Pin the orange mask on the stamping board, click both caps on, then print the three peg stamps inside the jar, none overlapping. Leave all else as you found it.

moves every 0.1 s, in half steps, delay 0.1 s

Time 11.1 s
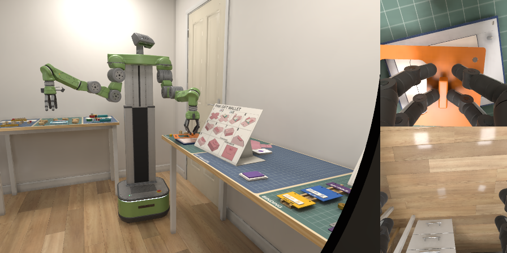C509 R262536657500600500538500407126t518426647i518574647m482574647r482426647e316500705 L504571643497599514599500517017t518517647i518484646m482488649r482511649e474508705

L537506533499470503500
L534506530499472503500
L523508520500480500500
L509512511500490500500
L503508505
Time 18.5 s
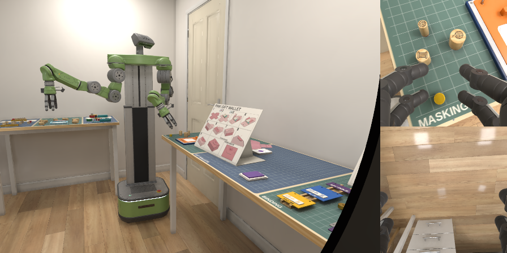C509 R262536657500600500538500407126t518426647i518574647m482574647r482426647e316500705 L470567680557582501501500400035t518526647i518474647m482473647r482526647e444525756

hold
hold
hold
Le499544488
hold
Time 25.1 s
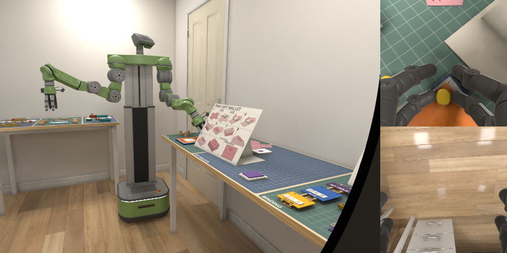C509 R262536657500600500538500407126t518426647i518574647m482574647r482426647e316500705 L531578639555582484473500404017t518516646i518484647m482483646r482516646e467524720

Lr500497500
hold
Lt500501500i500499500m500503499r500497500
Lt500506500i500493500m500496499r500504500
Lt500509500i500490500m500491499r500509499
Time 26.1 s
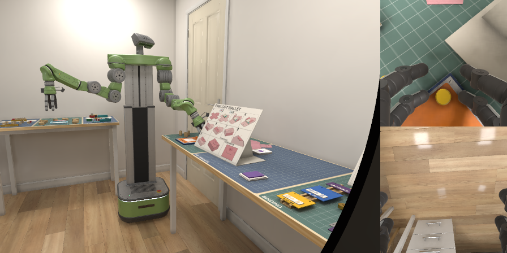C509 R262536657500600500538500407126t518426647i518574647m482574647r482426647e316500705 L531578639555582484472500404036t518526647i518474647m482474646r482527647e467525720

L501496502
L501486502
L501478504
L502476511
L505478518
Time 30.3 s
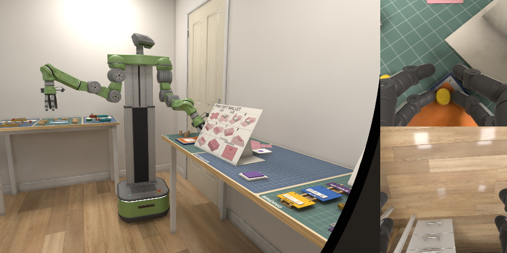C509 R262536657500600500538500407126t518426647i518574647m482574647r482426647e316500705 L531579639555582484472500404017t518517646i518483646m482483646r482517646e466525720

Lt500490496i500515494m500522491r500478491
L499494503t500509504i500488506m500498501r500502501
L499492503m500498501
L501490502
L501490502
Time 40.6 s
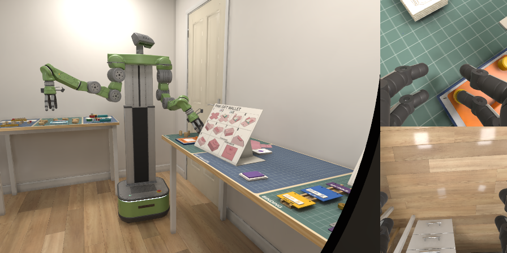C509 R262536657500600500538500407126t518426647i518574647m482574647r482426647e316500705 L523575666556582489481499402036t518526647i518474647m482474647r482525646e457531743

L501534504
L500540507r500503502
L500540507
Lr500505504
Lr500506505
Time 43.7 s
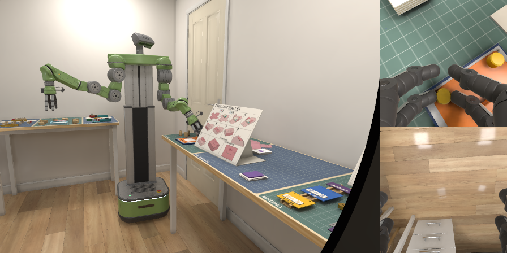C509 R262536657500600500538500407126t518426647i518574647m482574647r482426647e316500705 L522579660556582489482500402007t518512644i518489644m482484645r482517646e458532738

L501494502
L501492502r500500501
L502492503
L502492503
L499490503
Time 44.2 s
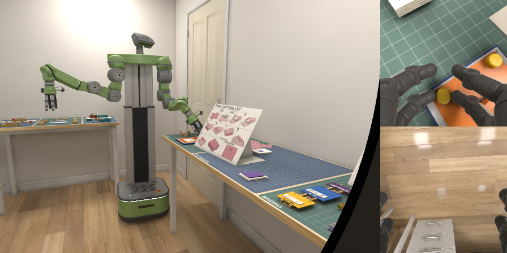C509 R262536657500600500538500407126t518426647i518574647m482574647r482426647e316500705 L522577660556582489481500402016t518516646i518484647m482483647r482518647e458531738

L499486503m500500499
L501482502
L501478502
L501474502
hold
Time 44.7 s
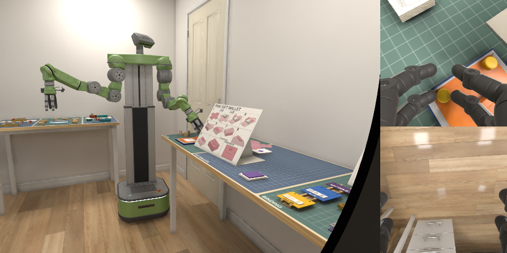C509 R262536657500600500538500407126t518426647i518574647m482574647r482426647e316500705 L522573660556582489481500402016t518516646i518484647m482483646r482517647e458530738

L502494503
hold
hold
L515486504t500503500i500497500m500497500r500503499
L534476508500496500500t500509500i500491500m500492500r500508499
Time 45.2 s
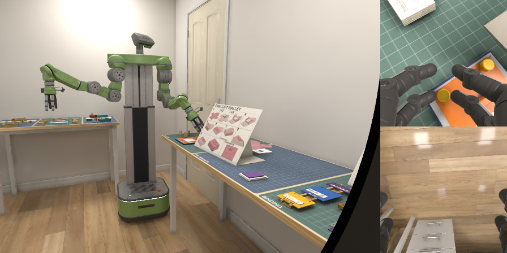C509 R262536657500600500538500407126t518426647i518574647m482574647r482426647e316500705 L522571660556582489482500402016t518516646i518484647m482483646r482517647e458529738

L560482515500492500500t500513500i500486500m500487500r500513500
L584494521500492500500t500511500i500488500m500489500r500511500
L596500525499490498500r500507500
L596500525499490498500
L592498523500490500500
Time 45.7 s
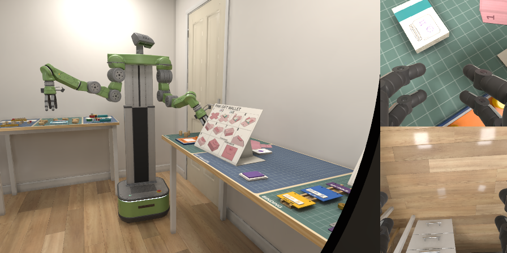C509 R262536657500600500538500407126t518426647i518574647m482574647r482426647e316500705 L540568664557582493488500401044t518531646i518470647m482471646r482530646e466527734

L587498521500492500500m500499500
L574498520499492498500
L562498517499494498500
L549498513500496500500
L536500510500496500500
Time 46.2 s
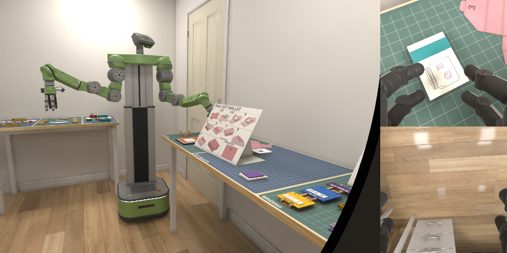C509 R262536657500600500538500407126t518426647i518574647m482574647r482426647e316500705 L562568669557582498496500400046t518531646i518469647m482469646r482531646e477523730

L519500507
hold
hold
L499498503
hold
B501498501
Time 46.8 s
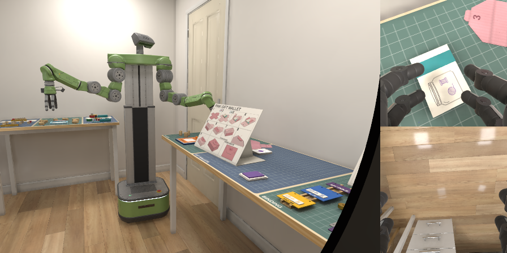C509 R262536657500600500538500407126t518426647i518574647m482574647r482426647e316500705 L567568670557582499498500400046t518531646i518469647m482469646r482531646e480522729

B502495504
B504492507
B506488510
B509484513
B510481516
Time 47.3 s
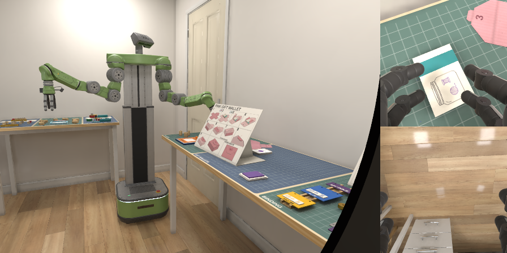C509 R262535652500600500540500408126t518426647i518574647m482574647r482426647e315500701 L566568671557582500499500400046t518531646i518469647m482469646r482531646e478522728

B512478519
B513474522
B515471524
B517469526
B519466529
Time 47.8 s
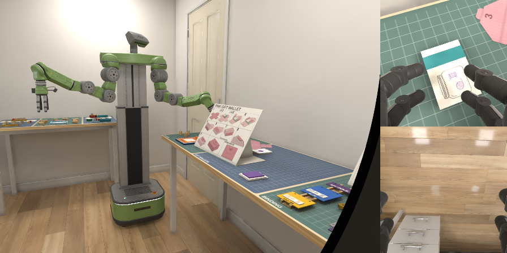C509 R262535632500600500547500411126t518426647i518574647m482574647r482426647e311500685 L563568674557582504507500400046t518531646i518469647m482469646r482531646e471522724

B520463532
B522459535
B524457537
B525455538
B526452540
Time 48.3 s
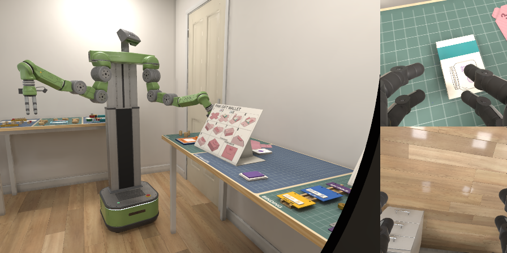C509 R265535598500600500557500418126t518426647i518574647m482574647r482426647e306500657 L558568678556582511520500402046t518531646i518469647m482469646r482531646e461522716

B527449543
B529448545
B530446547
B531444548
B532442549
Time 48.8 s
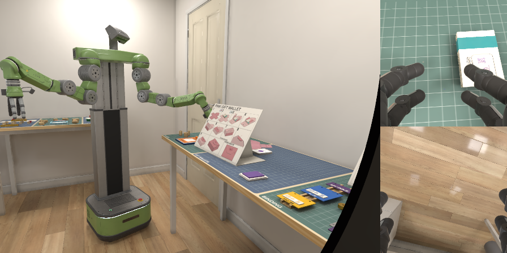C509 R274536555500600500570500429126t518426647i518574647m482574647r482426647e306500620 L551567682554582521535500406046t518531646i518469647m482469646r482531646e449522704

B534441550
B534439552
B535438554
B536437554
B537436555
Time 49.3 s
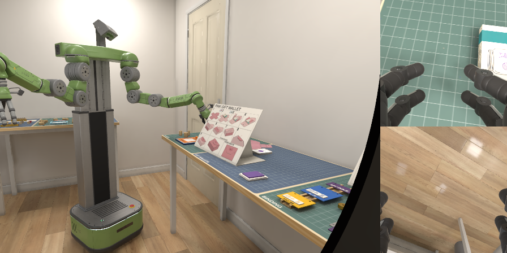C509 R295536507500600500583500444126t518426647i518574647m482574647r482426647e313500577 L541568686549582531553500415046t518531646i518469647m482469646r482531646e437522687

B537435556
B537435556
L500500502 B537435556
B537435556
B537434557
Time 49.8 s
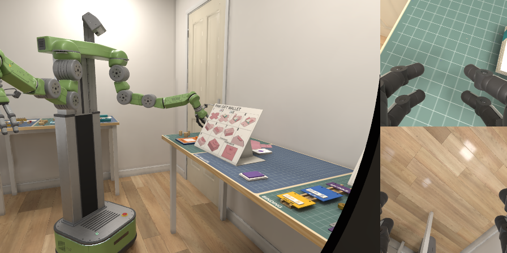C509 R328536460500600500593500462126t518426647i518574647m482574647r482426647e331500532 L531567687541582540570500428046t518531646i518469647m482469646r482531646e429522666

B537435556
B537435556
B537436555
B536436555
B535437554
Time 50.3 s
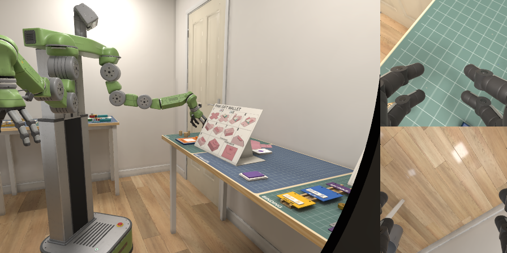C509 R370536421500600500599500483126t518426647i518574647m482574647r482426647e358500493 L520567686531582548583500445046t518531646i518469647m482469646r482531646e424522644

B535438553
B534439552
B533441551
B532443549
B532444548
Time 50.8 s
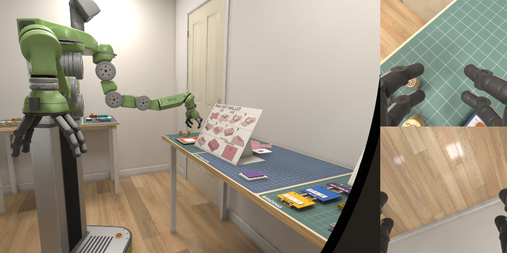C509 R417536394500600500600500503126t518426647i518574647m482574647r482426647e390500461 L510567684521582554593500463046t518531646i518469647m482469646r482531646e425522623

B530446546
B529448545
B528450543
B526452541
B524455538
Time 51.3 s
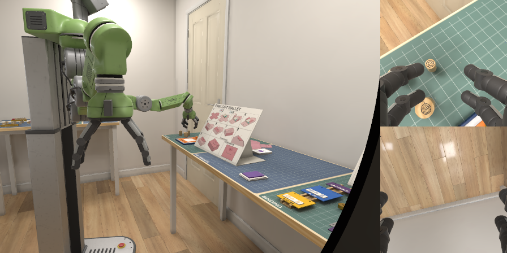C509 R461536378500600500598500521126t518426647i518574647m482574647r482426647e423500440 L502567680511582556598500480046t518531646i518469647m482469646r482531646e429522605

B523457536
B522459534
B521462532
B519466529
B517469527
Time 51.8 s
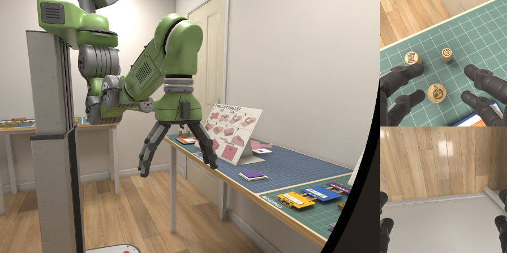C509 R497536371500600500594500534126t518426647i518574647m482574647r482426647e451500427 L497567676504582557600500493046t518531646i518469647m482469646r482531646e434522592

B515472524
B513475522
B511478519
B509481516
B508484512
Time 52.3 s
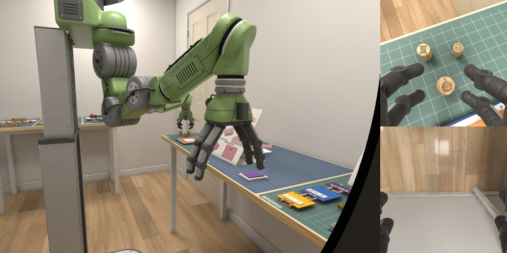C509 R521536370500600500591500542126t518426647i518574647m482574647r482426647e470500421 L493568673498582557600500502046t518531646i518469647m482469646r482531646e438522584

B506488510
B505492507
B503495504
hold
hold
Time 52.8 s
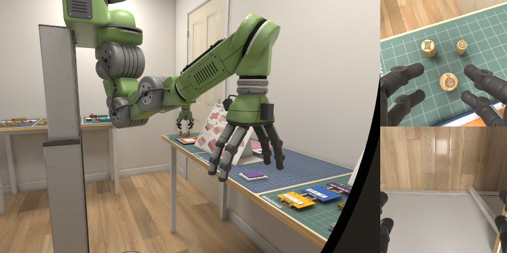C509 R530536369500600500589500545126t518426647i518574647m482574647r482426647e477500419 L492568672496582557600500506046t518531646i518469647m482469646r482531646e440522581

hold
hold
hold
hold
L505514518500498500500t500499500i500502500m500501500r500499500
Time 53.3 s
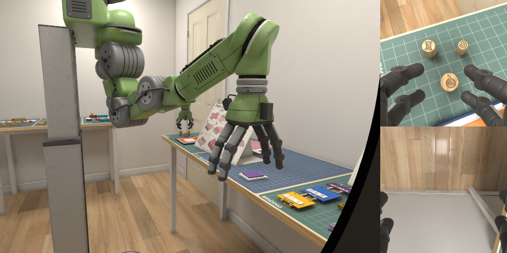C509 R530536370500600500589500545126t518426647i518574647m482574647r482426647e477500419 L492568672496582557600500506046t518531646i518469647m482469646r482531646e440522581

L511530533t500495499i500507498m500507499r500493499
L508542527t500499500i500501500m500501500r500499500
L502546512
L497540504
L498528501
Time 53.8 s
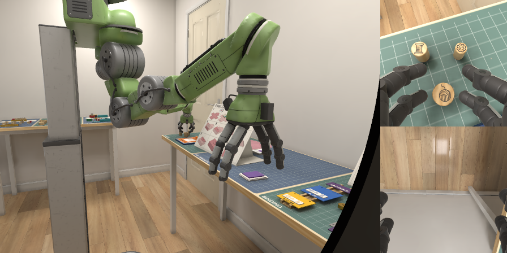C509 R530536370500600500589500545126t518426647i518574647m482574647r482426647e477500419 L494576677495582557600501507042t518529646i518472646m482472646r482528646e443522585

L497514499
L499504498r500501500
hold
hold
Lm500508501r500491500
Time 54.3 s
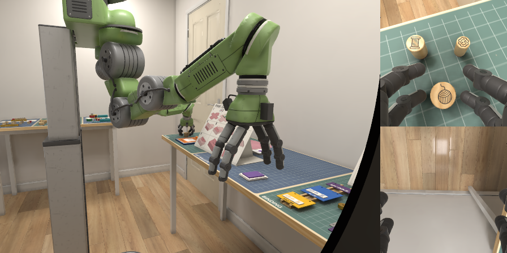C509 R530536370500600500589500545126t518426647i518574647m482574647r482426647e477500419 L494580677496582557600500507043t518530646i518471647m482471646r482530646e444523585

Lm500507501r500493501
Lm500507501r500493501
Lm500509500r500492500
Lm500508499r500491499
Lm500510498r500490499
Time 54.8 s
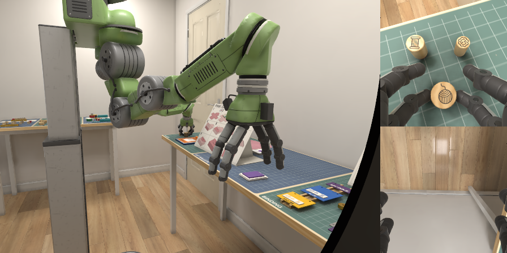C509 R530536370500600500589500545126t518426647i518574647m482574647r482426647e477500419 L494580677496582557600500506043t518530646i518471647m482479648r482521648e444523585

Lm500511498r500490498
hold
hold
L497474499
L498448492
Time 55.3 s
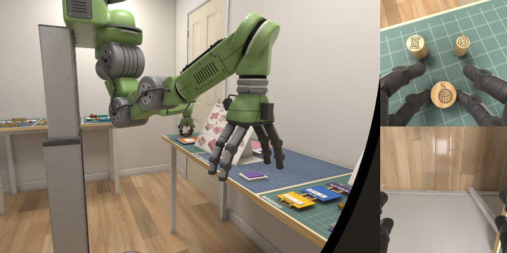C509 R530536370500600500589500545126t518426647i518574647m482574647r482426647e477500419 L494580677496582557600501506043t518530646i518471647m482480649r482521648e444523585

L501438465499504498500
L502448435500508500500
L506468412500512500500
L508488399500514500500
L509498394500514500500
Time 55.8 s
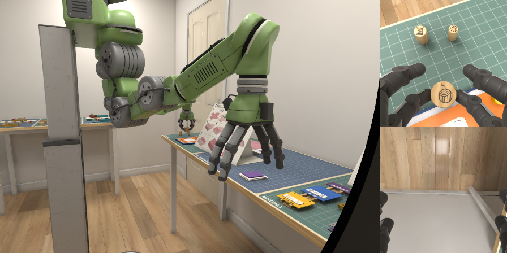C509 R530536370500600500589500545126t518426647i518574647m482574647r482426647e477500419 L496567661501582557600500499043t518530646i518471647m482480649r482521648e439524576

L509502394500514500500
L509502394498516501500
L508502395498516501500
L508500395500514500500
L509500394500514500500
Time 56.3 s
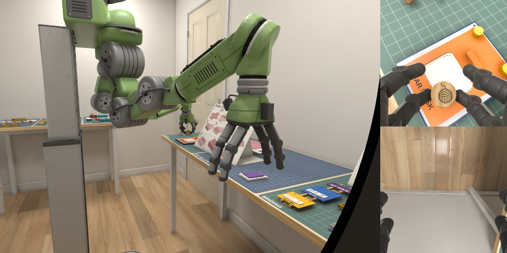C509 R530536370500600500589500545126t518426647i518574647m482574647r482426647e477500419 L499568632509582557599500485043t518530646i518471647m482480649r482521648e429530559

L517502394498518501500
L523502398497520499500
L532500402497524499500
L538500403498528501500e488498479
L542500403500528500500e495496482
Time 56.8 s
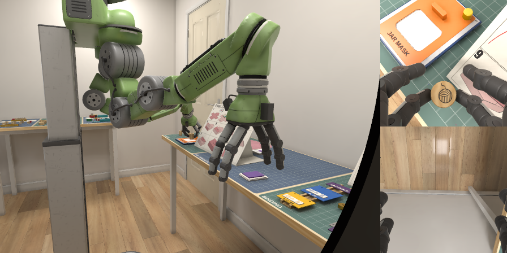C509 R530536369500600500589500545126t518426647i518574647m482574647r482426647e477500419 L506567604520582554594500466043t518530646i518471647m482480649r482521648e421532549

L543500405499528498500e500498484
L543500405499530498500e504500486
L544500407500530500500e508500486
L544500407498530501500e514500488
L544498407497530499500e517500486
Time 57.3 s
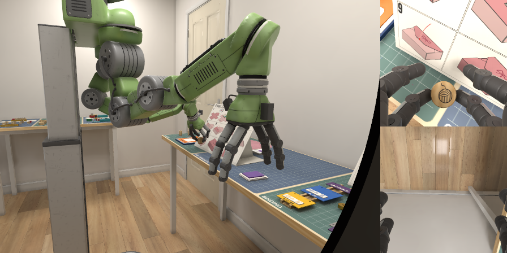C509 R530536369500600500589500545126t518426647i518574647m482574647r482426647e477500419 L518568577533581548582501442043t518530646i518471647m482480649r482521648e421531544

L544498407499528498500e519498485
L542498408499528498500e523496485
L542500408497530499500e525496484
L542500408497530499500
L544498407500530500500
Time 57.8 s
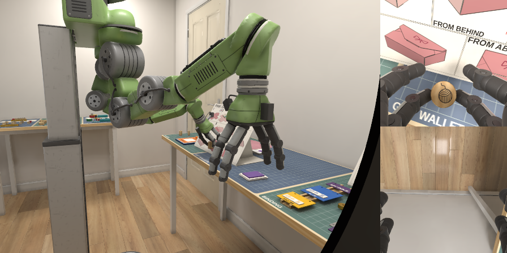C509 R530536369500600500589500545126t518426647i518574647m482574647r482426647e477500419 L531568551545582536563500422043t518530646i518471647m482480649r482521648e427531540

L544498407500530500500
L544498407499530498500
L544498407497530499500
L545498408497530499500
L546498410499530498500
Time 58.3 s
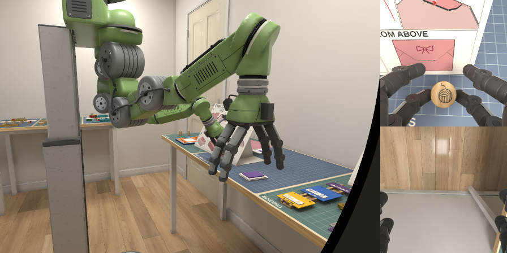C509 R530536369500600500589500545126t518426647i518574647m482574647r482426647e477500419 L544567525552582523540500408043t518530646i518471647m482480649r482521648e437529534

L550498413499528498500
L555496414499528498500
L555496419499530498500
L555498426497528499500
L549498436497524499500
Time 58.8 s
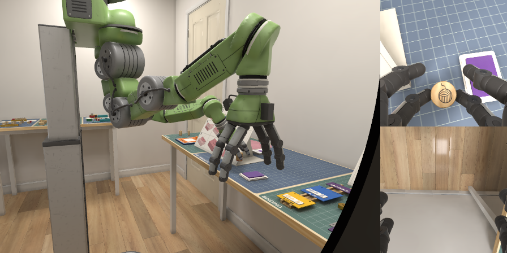C509 R530536369500600500589500545126t518426647i518574647m482574647r482426647e477500420 L559567501557582509514501401043t518530646i518471647m482480649r482521648e450524525

L541496447499520498500
L532496459499516498500
L525496470499512498500
L512498484
hold
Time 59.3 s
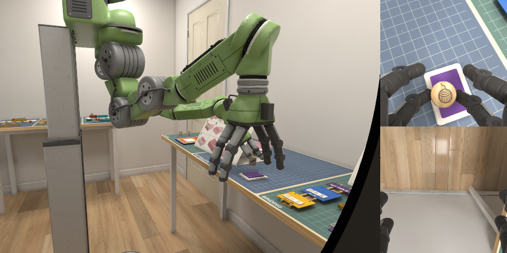C509 R530536369500600500589500545126t518426647i518574647m482574647r482426647e477500420 L569567488558582500499501400043t518530646i518471647m482480649r482521648e461517519

hold
hold
hold
L502516495498502501500
L504534486
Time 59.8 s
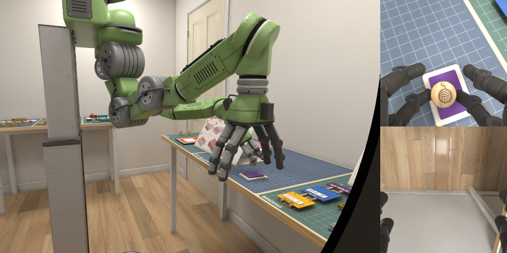C509 R530536370500600500589500545126t518426647i518574647m482574647r482426647e477500420 L569568488558582499499500400043t518530646i518471647m482480649r482521648e462517519

L503536489
L500526496
L497518502
L497512502
L497508502
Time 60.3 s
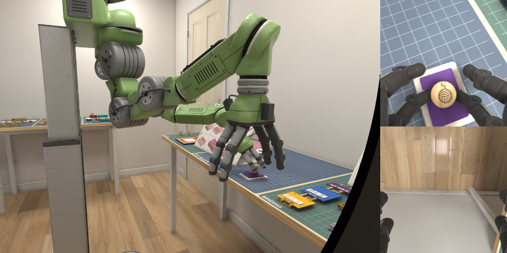C509 R530536369500600500589500545126t518426647i518574647m482574647r482426647e477500420 L570576485557582499498500400043t518530646i518471647m482480649r482521648e463518517

L498506501
hold
L497504502
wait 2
L497496502
L495484503
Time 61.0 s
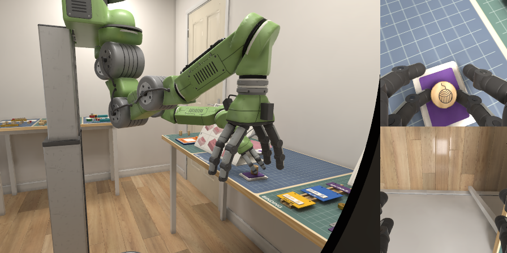C509 R530536369500600500589500545126t518426647i518574647m482574647r482426647e477500420 L570577485557582499498500400043t518530646i518471647m482480649r482521648e464518517

L492462507
L486446517500496500500
L466458542500486500500
L445478570500476500500
L435494584500470500500
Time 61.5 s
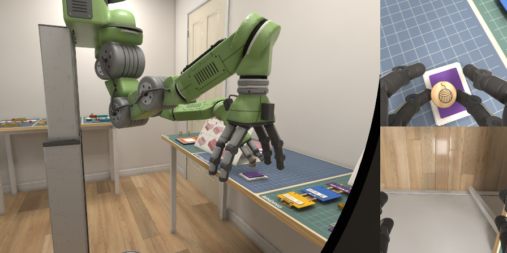C509 R530536369500600500589500545126t518426647i518574647m482574647r482426647e477500420 L567568490557582501503499400043t518530646i518471647m482480649r482521648e459519520

L435498589500468500500
L436500591502470499500
L439500591503470501500
L443500596501470502500
L447500598501470502500
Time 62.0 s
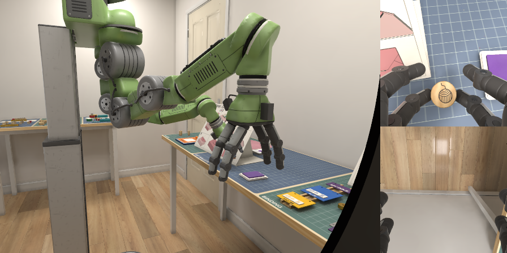C509 R530536370500600500589500545126t518426647i518574647m482574647r482426647e477500419 L550567514555582516529499404043t518530646i518471647m482480649r482521648e443528529

L450502599501470502500
L450500599501468502500
L450500599503468501500
L451500601503470501500
L453500600500470500500
